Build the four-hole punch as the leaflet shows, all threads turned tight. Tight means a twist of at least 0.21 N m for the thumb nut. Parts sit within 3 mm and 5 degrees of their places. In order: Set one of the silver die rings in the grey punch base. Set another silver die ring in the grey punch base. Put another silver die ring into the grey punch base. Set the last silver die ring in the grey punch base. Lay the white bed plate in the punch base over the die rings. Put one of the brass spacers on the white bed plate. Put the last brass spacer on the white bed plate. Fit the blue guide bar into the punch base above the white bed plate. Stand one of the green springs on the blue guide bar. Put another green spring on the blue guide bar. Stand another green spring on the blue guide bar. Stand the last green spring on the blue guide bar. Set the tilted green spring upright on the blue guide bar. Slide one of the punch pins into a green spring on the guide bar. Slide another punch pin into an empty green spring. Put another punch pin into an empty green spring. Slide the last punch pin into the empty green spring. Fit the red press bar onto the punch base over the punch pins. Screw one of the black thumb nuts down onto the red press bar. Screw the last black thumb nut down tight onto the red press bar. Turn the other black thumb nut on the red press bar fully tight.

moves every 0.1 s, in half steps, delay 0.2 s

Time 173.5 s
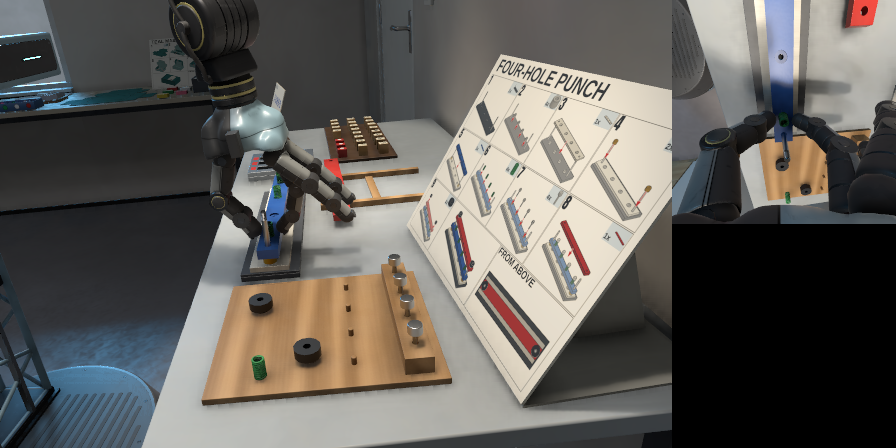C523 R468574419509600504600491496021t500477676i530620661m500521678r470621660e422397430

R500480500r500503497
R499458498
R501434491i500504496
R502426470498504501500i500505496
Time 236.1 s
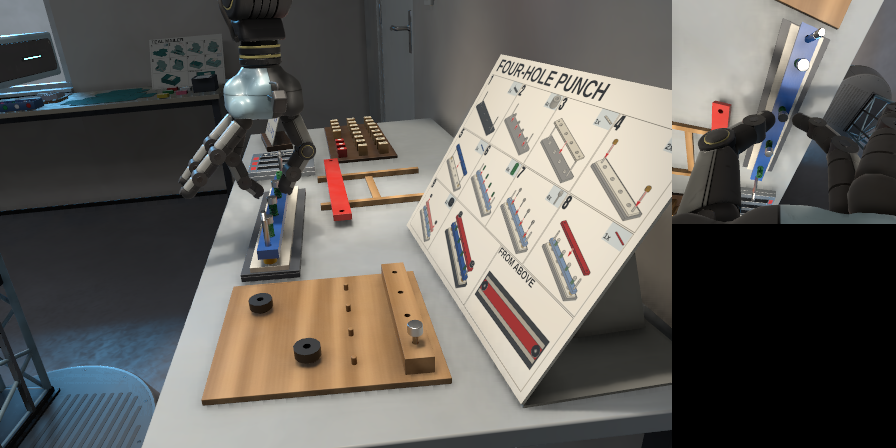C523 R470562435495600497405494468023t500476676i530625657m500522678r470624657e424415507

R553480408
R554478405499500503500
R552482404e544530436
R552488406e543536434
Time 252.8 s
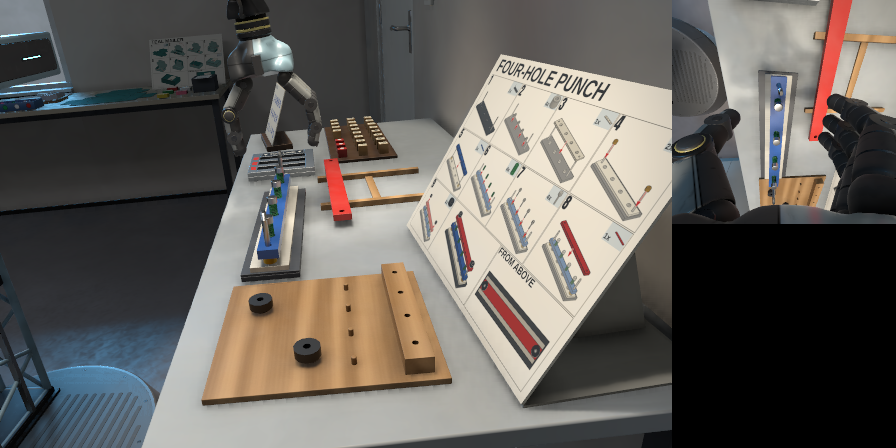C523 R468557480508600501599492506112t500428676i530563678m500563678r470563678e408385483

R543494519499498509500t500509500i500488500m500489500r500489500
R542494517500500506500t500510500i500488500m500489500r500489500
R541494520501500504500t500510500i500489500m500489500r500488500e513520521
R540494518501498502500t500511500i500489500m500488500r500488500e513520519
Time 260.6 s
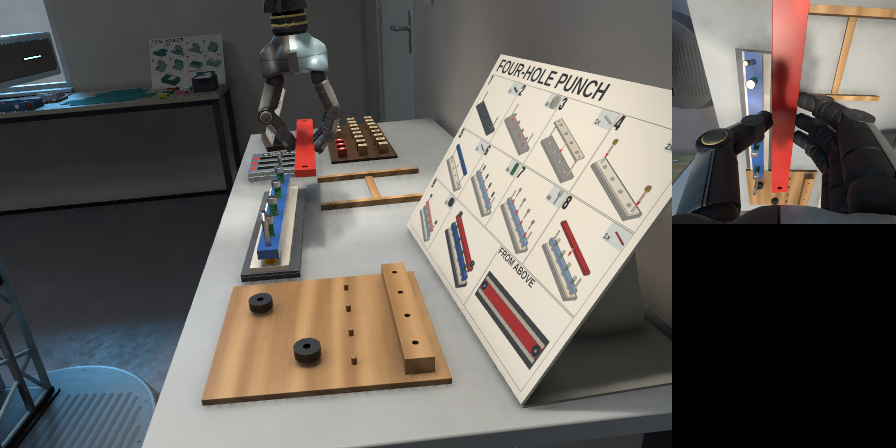C523 R479556468502600500600498506026t500474675i530523678m500524678r470523678e415390479

R463506435499502496500
R472512455
R481518469500502500500
R490518484e513510487
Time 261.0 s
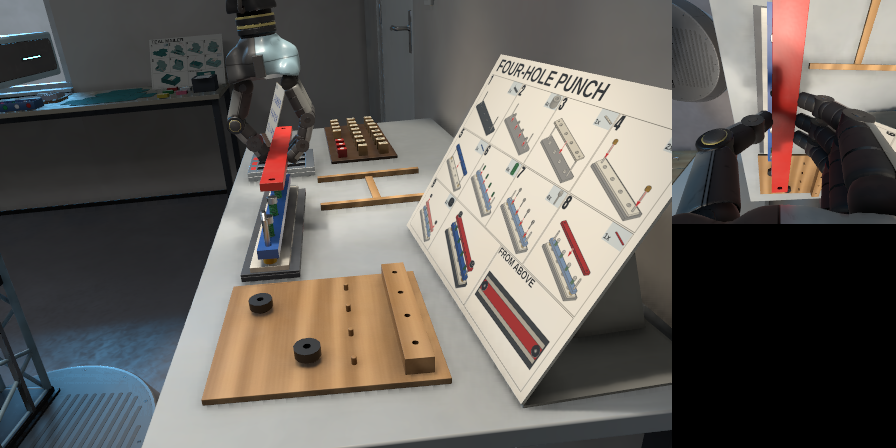C523 R469556451505600500600495505026t500474675i530523678m500524678r470523678e413385466

R496514495500500500500e509508497
Re504504501
R500500500
hold
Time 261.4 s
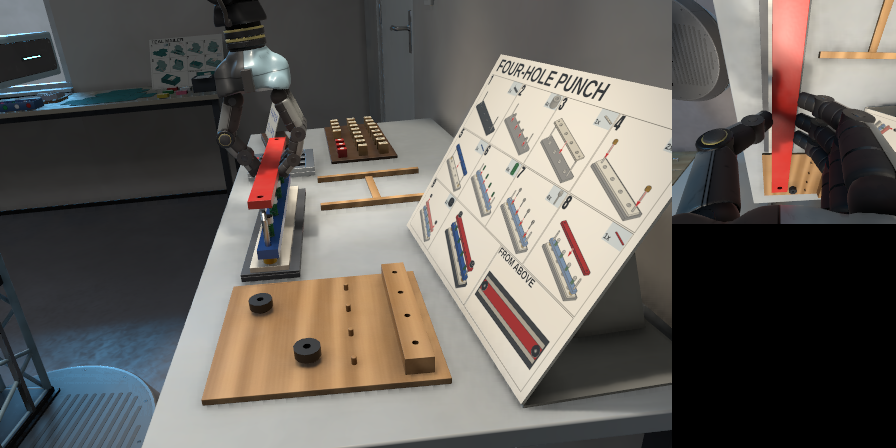C523 R467560448505600500600495505026t500474675i530523678m500524678r470523678e415387464

hold
hold
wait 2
R499502503501500497500
R499508503501502496500
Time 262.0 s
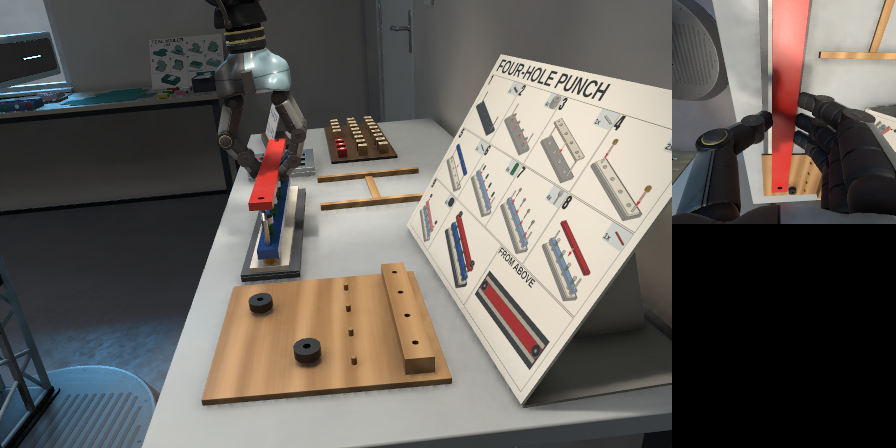C523 R467560448505600500600495505026t500474675i530523678m500524678r470523678e415387464

R498510501
R501510502
R500512500
R499512498
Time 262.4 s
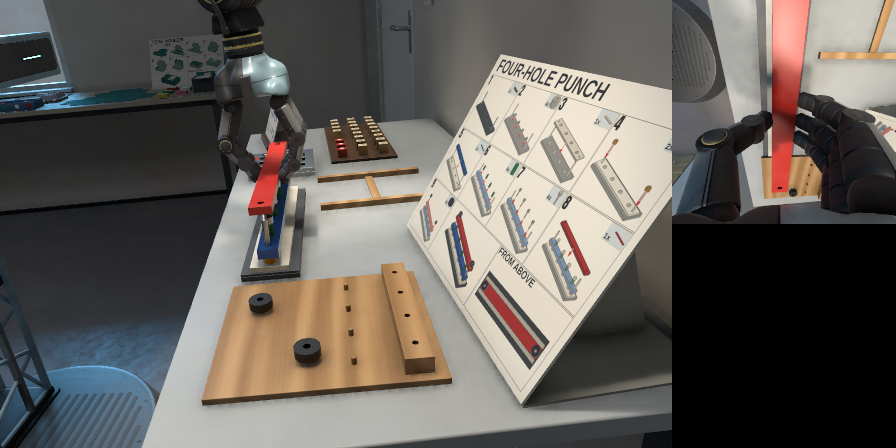C523 R467562448507600500600493504026t500474675i530523678m500524678r470523678e416387462

R500510500
R500508500
R500508500
R500508500
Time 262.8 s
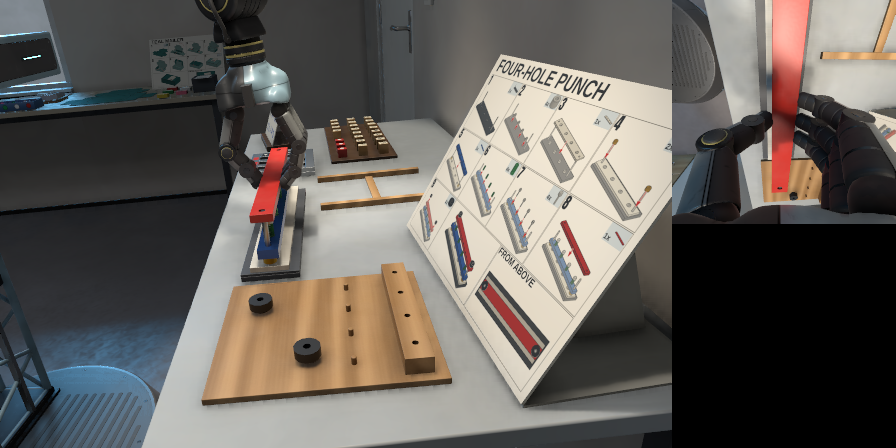C523 R467565449507600500600493504026t500474675i530523678m500524678r470523678e418389462

hold
hold
R498502501
R498496501
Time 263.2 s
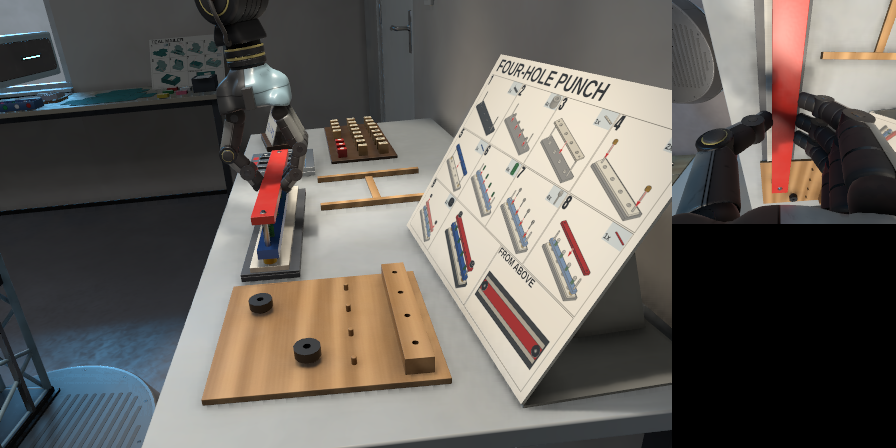C523 R467566449507600500600493504026t500474675i530523678m500524678r470523678e419390461

hold
hold
hold
R500500500
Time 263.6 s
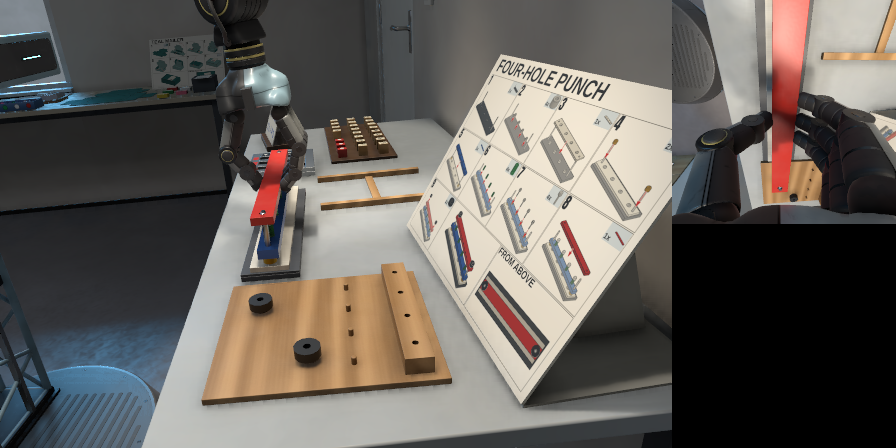C523 R467566449507600500600493504026t500474675i530523678m500524678r470523678e418390461

R498502501
R500502500
R500500500
hold
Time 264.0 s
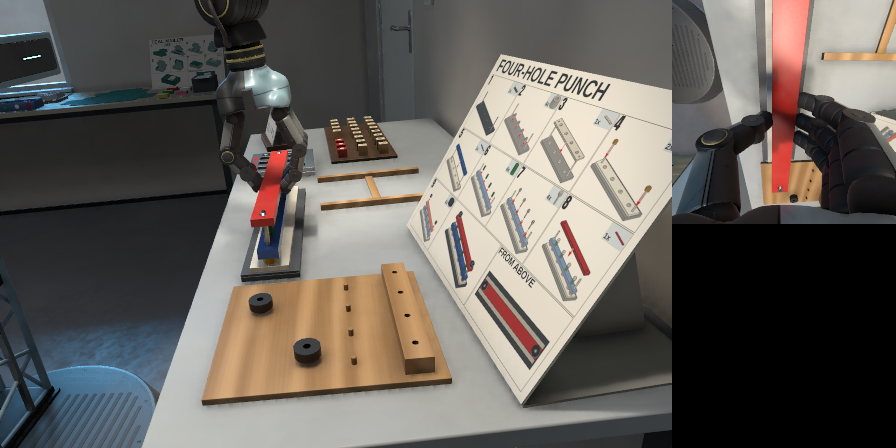C523 R467566449507600500600493504026t500474675i530523678m500524678r470524678e419390461

hold
R500500500
R500502500
R500504500
R499504498t500523491i500487496m500487495
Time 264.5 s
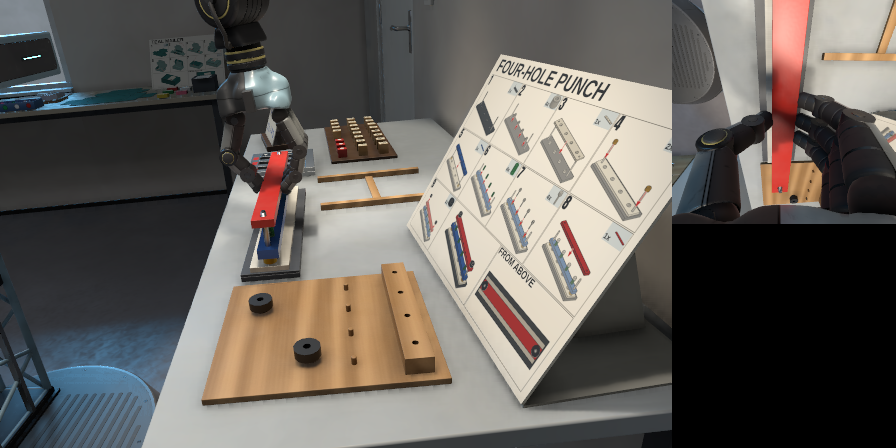C523 R467567449507600500600493504026t500474675i530523678m500524678r470523678e419391461

hold
hold
hold
R500500500t500512496i500493498m500494498r500493498
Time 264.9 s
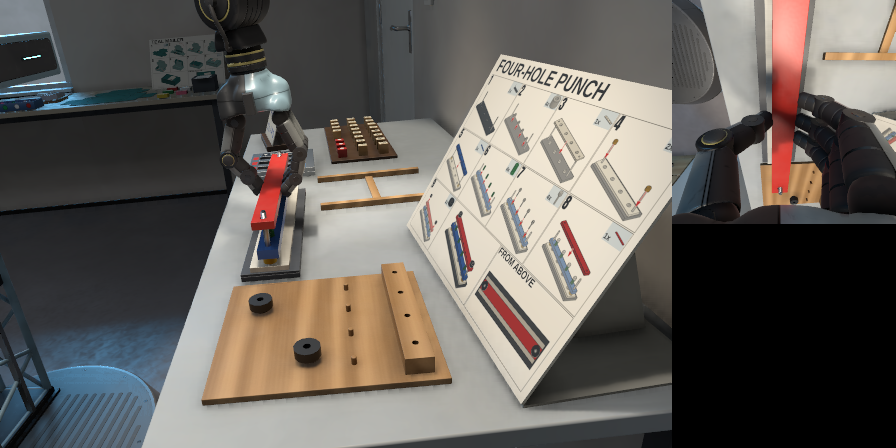C523 R467568449507600500600493504027t500474675i530524678m500524677r470524678e420391461

Rt500499500i500499500m500499500r500499500
Ri500501500m500501500r500501500
hold
Rt500500499i500501500m500501500r500501500
Rt500499500i500501500m500501500r500501500
Rt500495500i500505500m500505500r500505500
Rt500493501i500507500m500506500r500507500
Rt500495501i500505500r500505500
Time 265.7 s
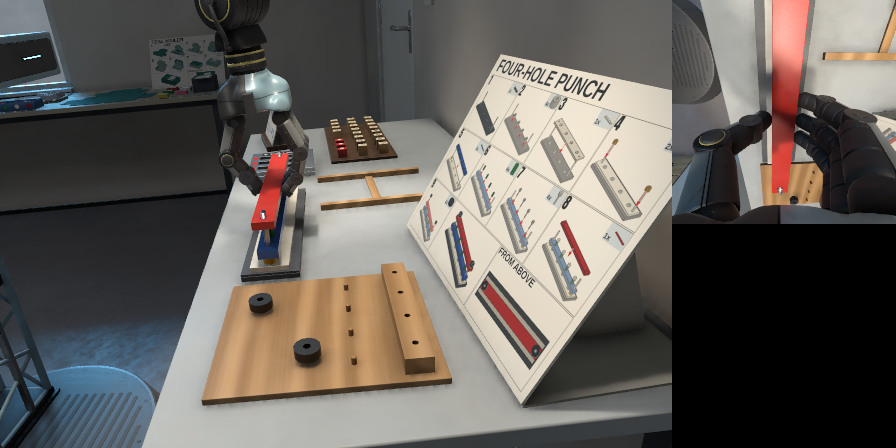C523 R467568449507600500600493504033t500471675i530527678m500527678r470527678e420391461

hold
hold
hold
R500490500t500501500i500499500m500499500r500499500
R499476498500498500500
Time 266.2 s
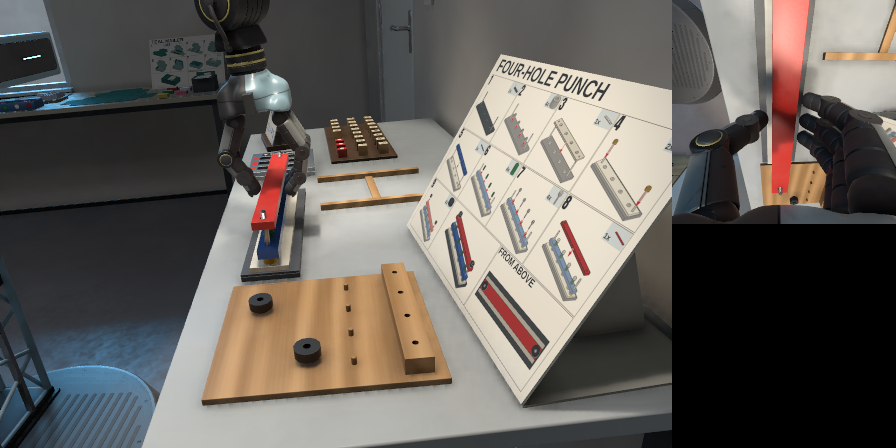C523 R467568449507600500600493504042t500466676i530531678m500531678r470531678e420391461

R500456487500492500500
R500444470499480503500
R503448442497460503500e470472468
R503462416498444505500e480482441
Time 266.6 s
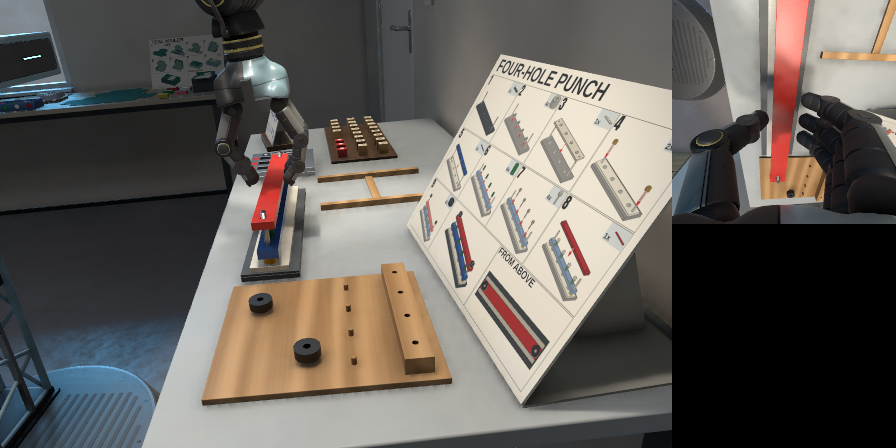C523 R467561447507600500599493508041t500467676i530531678m500531678r470531678e416388460

R502470402498436507500
R503474398498434507500
R503482398496432506500
R503492399497432503500
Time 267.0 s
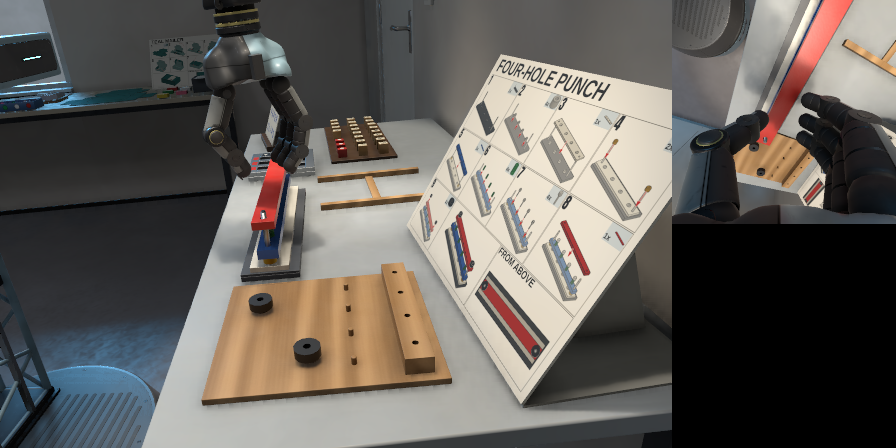C523 R468552426502600501584497554041t500467676i530531678m500531678r470531678e410383445

R503502399497432503500
R505510397498432501500
R503520399498434501500
R500530403500438500500
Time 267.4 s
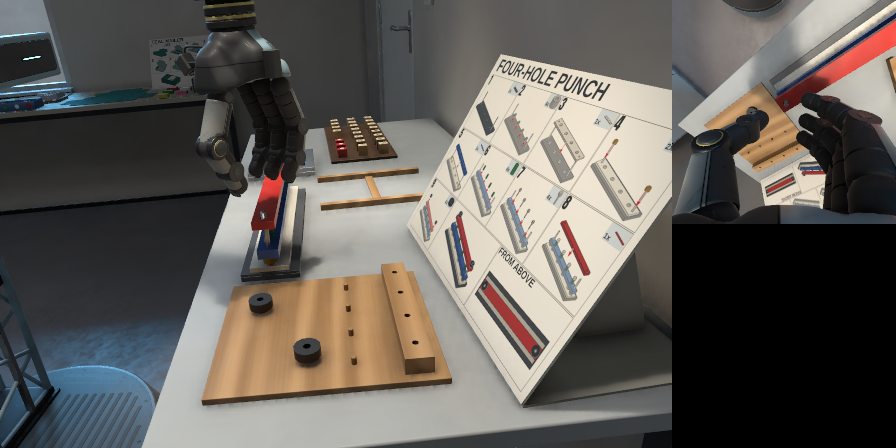C523 R469552404500600500546500589041t500467676i530531678m500531678r470531678e409385426

R502546419500446500500
R503562440500460500500e523550439
R503570465499476498500
R501566485497488499500
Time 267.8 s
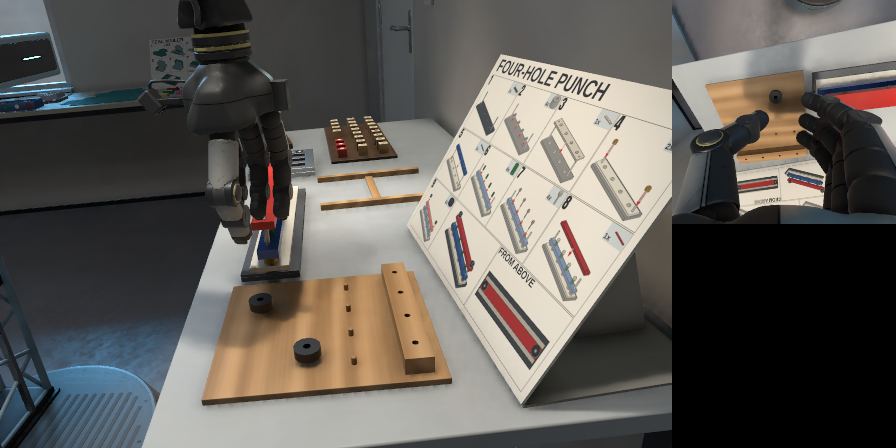C523 R469560388499600501511499599041t500467676i530531678m500531678r470531678e410391411

R498554494
R500542500
R500528500
R498518501
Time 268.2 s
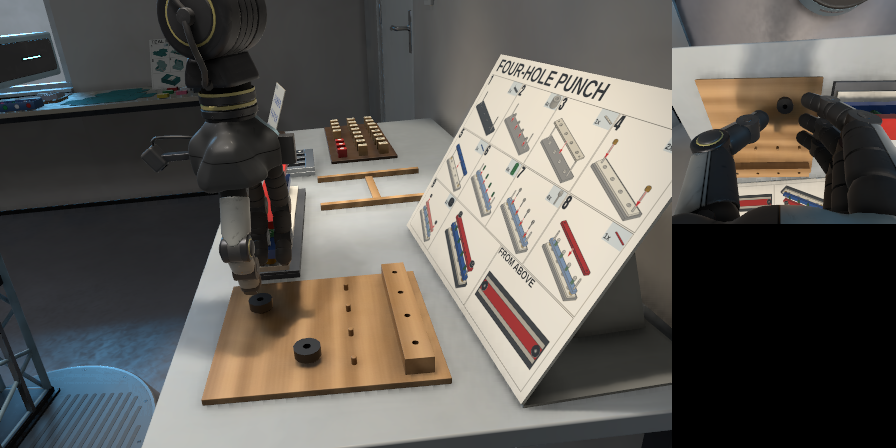C523 R469574384500600500503500600041t500467676i530531678m500531678r470531678e417403404

hold
hold
hold
hold
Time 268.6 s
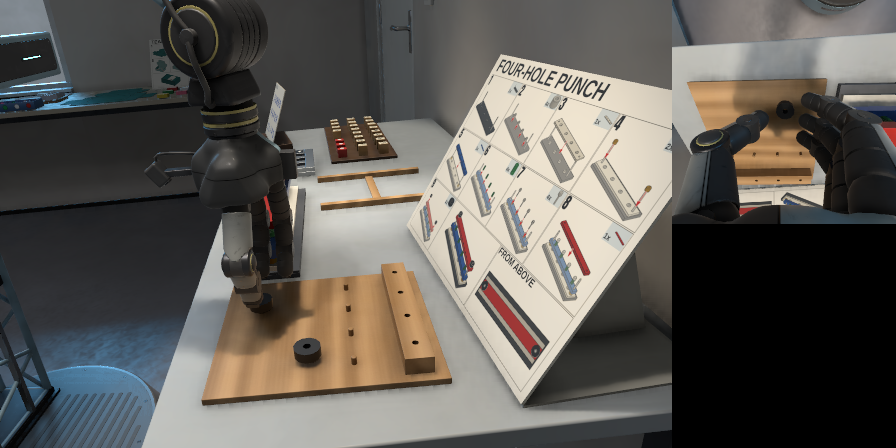C523 R469576384500600500503500600041t500467676i530531678m500531678r470531678e418404404

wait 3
R499508503
R499518503
R499526503
R499528503
R499524503
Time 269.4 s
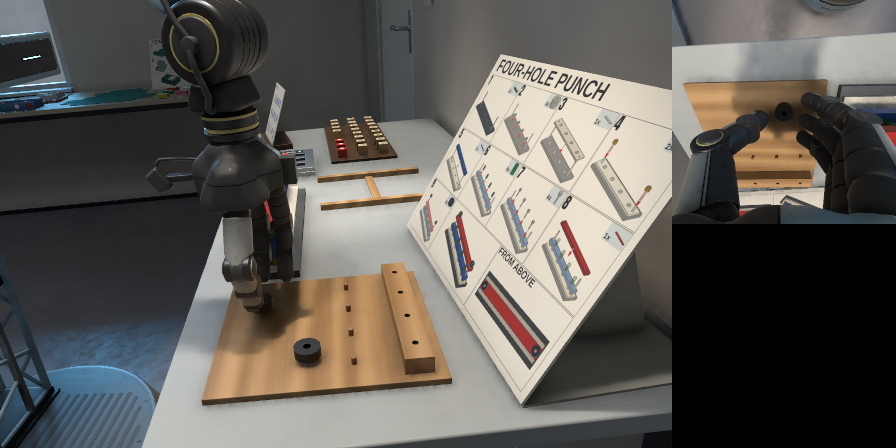C523 R469579385500600500503500600041t500467676i530531678m500531678r470531678e419406404

R498516501
R498512501
R500508500
hold
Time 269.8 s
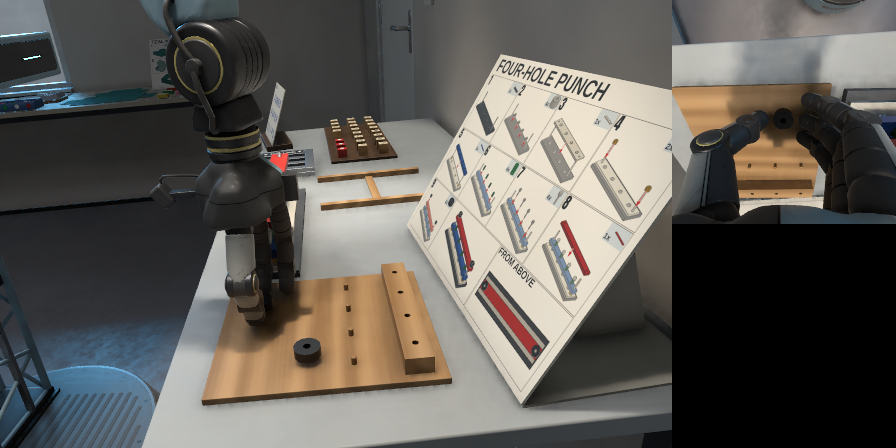C523 R469583385500600500503500600041t500467676i530531678m500531678r470531678e422409403

R500504500t500504500i500497500m500497500r500496500
Rt500507500i500493500m500494500r500493500
Rt500511500i500490500m500491500r500490500
Rt500507500i500494500m500490500r500495500
Rt500506500i500495500m500496500r500495500
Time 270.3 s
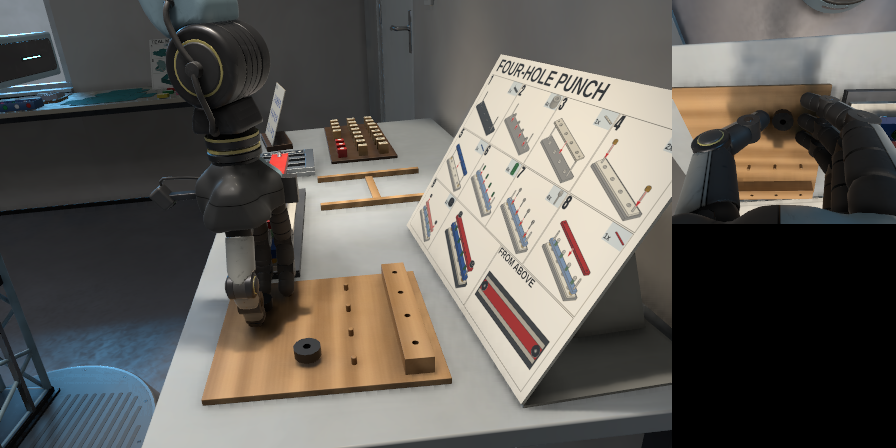C523 R469584385500600500503500600036t500469676i530528678m500528678r470528678e422410403

Rt500502500i500499500m500501500r500499500
Rt500505498i500499499m500499499r500498499
Rt500509497i500498499m500497499r500497499
Rt500510497i500496499m500495499r500496499
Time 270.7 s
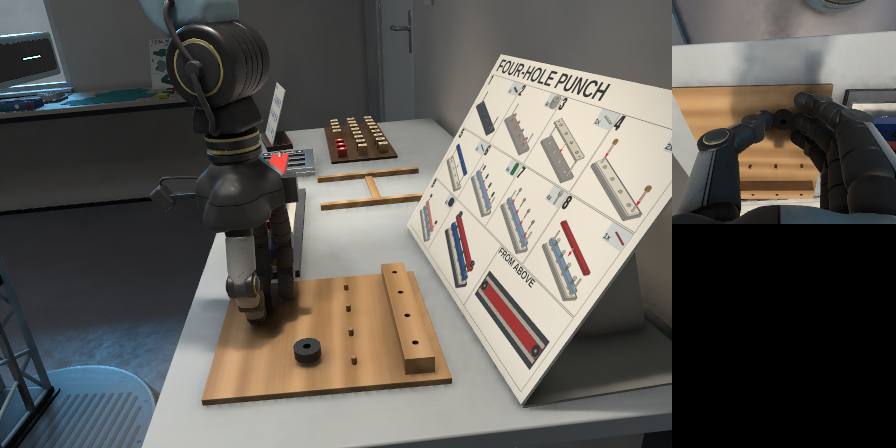C523 R469584385500600499503501600026t500474677i530521678m500523678r470521678e422410403

Rt500509497i500497499m500495499r500497499
Ri500497499m500494498r500497499
Rm500494499
hold
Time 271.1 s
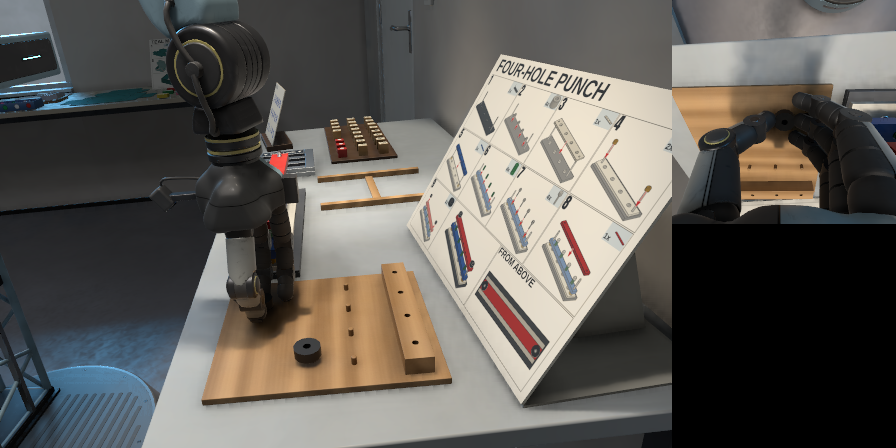C523 R469584385500600499503501600023t500477675i530518677m500523678r470518677e422410403

hold
R501498502
R501492502
R500486500t500507498m500491497
R500482500
